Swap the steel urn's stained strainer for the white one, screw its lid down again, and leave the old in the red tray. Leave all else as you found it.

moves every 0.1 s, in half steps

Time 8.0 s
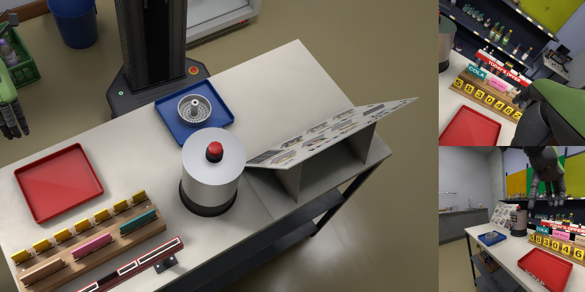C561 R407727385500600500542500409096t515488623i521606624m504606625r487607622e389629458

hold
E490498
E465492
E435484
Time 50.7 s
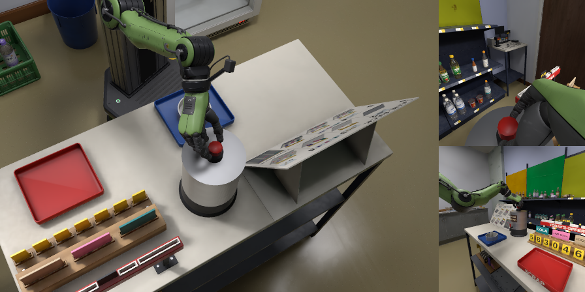C561 R518737373549583472451500413023t515521624i515574626m506544574r490540566e459723460

hold
hold
hold
Rt500504500i500494500
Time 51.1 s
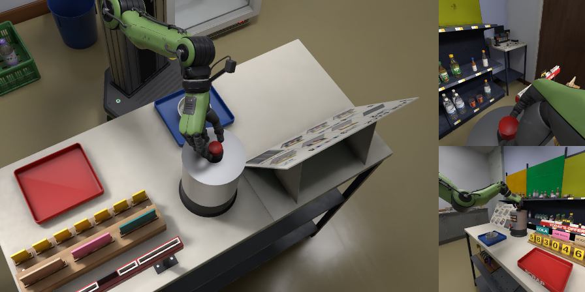C561 R518737373548583472451500413023t515521624i515574626m506543574r490540566e459723460

hold
Rt500504500i500494500
Rt500503500i500499499
Rt500503500
Rt500499500i500497499
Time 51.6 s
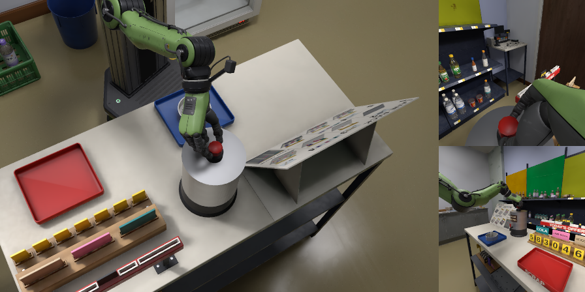C561 R518737373548583473451500413016t515526624i515570625m506544574r490540566e459723459

Rt500505499i501490499m500500499r500500499
Rt501512497i502484497m500500497r500500497
Rt501516496i503481495m500500497
Rm500500497r500500497
R504498500505492513500t501516496i502482495m500500497r500500497
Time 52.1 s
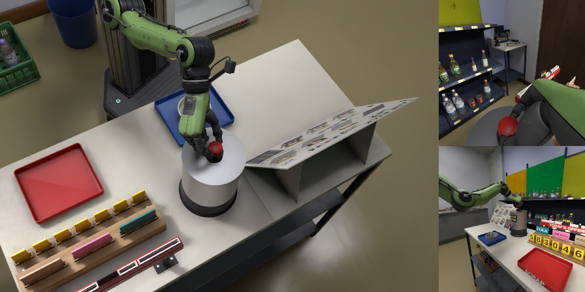C561 R518737372548583472450500413014t515527624i516568625m506544571r490540563e459723459

R506496497516480534500m500500497
R511496493524458557500m500500497r500500497
R513496495522434569500m500500497
R512496497514416572500m500500497r500501497
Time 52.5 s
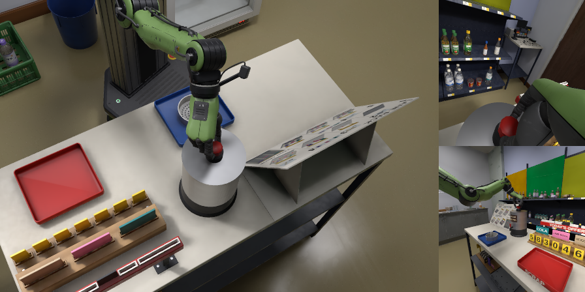C561 R518737372520598494478499402014t516527624i515568625m506544567r490540559e470715454

R512498501502406569500
R509500505490402565500m500501497
R509502509479404562500r500501499
R507504513467406559500
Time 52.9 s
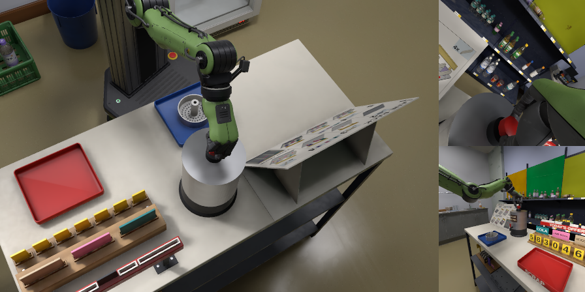C561 R519737372476596487546499411014t516527624i515568626m506545563r490542557e475713454

R502506514453408557500
R500506516448418548500t499515496r500501499
R498506514449436538500
R499504510461458524500
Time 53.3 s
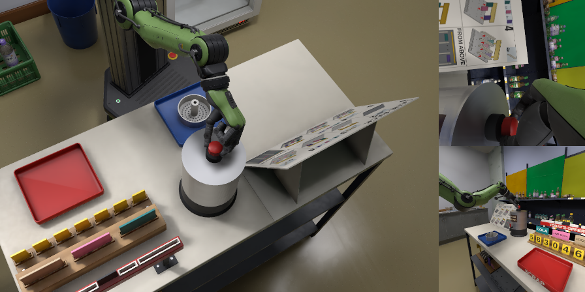C561 R519737373466571439588500452014t516527624i515568626m506545563r490543556e465724462

R499502506481480510500
R500500504
hold
hold
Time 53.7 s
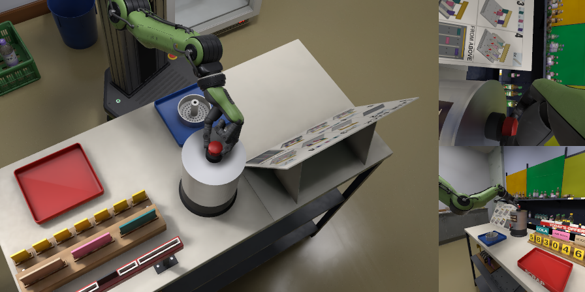C561 R519738373469564430591500460014t516527624i515568626m506545563r490543556e462727464

R500498502504504498500t500507498i502490498
R500498500511510495500t501500500i500499500
R500494496528530483500t500498500i500501500
R499494492544552471500t500498500i500503500
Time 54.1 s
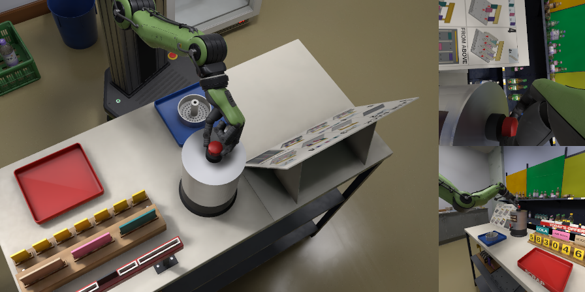C561 R519737373466576445584499446017t516526624i514571626m506545563r490543556e465724462

R497492488551572458500t500496500i500503500
R495494487548584449500t500495500i500504499m500499503r500499502
R493494489539592442500m500500506r500498506
R491496493527596441500i501501499m500500506r500497507
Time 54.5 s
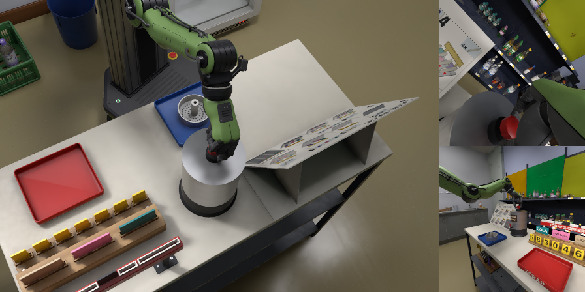C561 R519737372481598492536499407024t515521624i515575625m506544567r490541560e475713454

R490496497513596437500m500500506r500498506
R490498501503594436500i500499500m500499505r500500504
R490502503494586435500m500499504r500500503
R489502505486574434500
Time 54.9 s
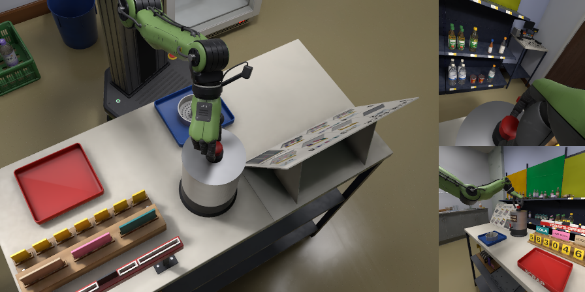C561 R518737372525596492471499404023t515520624i515574625m506543573r490540565e470715454

R491504507479554439500r500500501
R491504507478534449500
R496502504485516470500
hold
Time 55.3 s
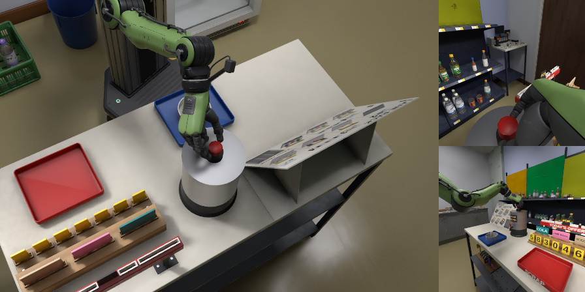C561 R518737373549583472451500413023t515520624i515574625m506543574r490540566e459723459

hold
hold
hold
hold
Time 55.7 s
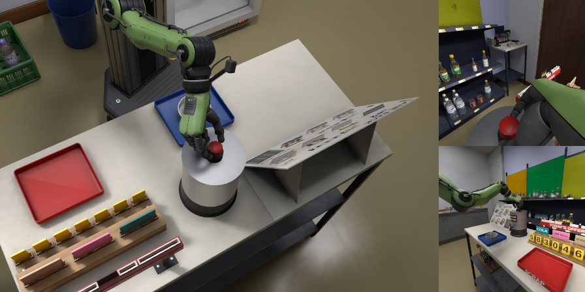C561 R518737372548583472451500413023t515520624i515574625m506543574r490540566e459723459

Rt499504500i500496500
hold
Rt500504500
Rt500504500i500496500
hold
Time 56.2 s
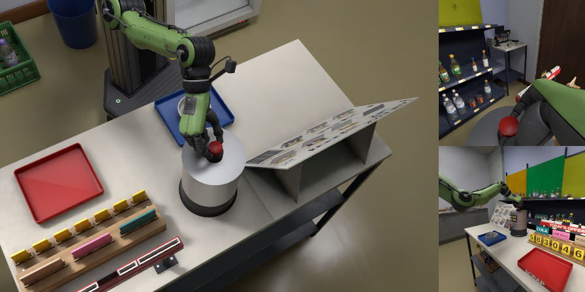C561 R518737372548583472451500413016t515526624i515570625m506543574r490540566e459723459

Rt500499500i501500500
Rt501505499i501494499m500501499r500500499
Rt501512497i501488497m500500497r500500497
Rt502516496i502484496m500500497
Rt501515496m500500497r500500497
R502498500507494513500t501516496i502484496m500500497r500500497
R504496496516480534500m500500497r500500497
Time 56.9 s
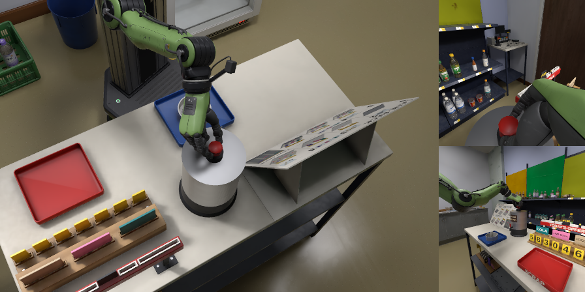C561 R518737372546585474452500412014t516527624i516568625m507543569r490540562e460722459

R509494493522458557500m500500497r500500497
R511496495522434569500m500500497r500501497
R512496497514416572500
R512498501502406569500m500500497r500501498
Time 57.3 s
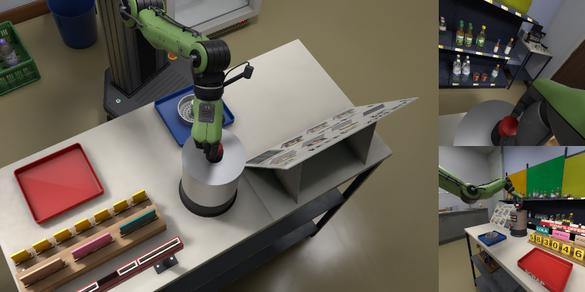C561 R518737372508600499494499400013t516528624i515569625m507543566r490541558e473712453

R509500505490404565500
R507502509479404562500
R505504511467406561500m500501499r500501499
R502506514453408557500
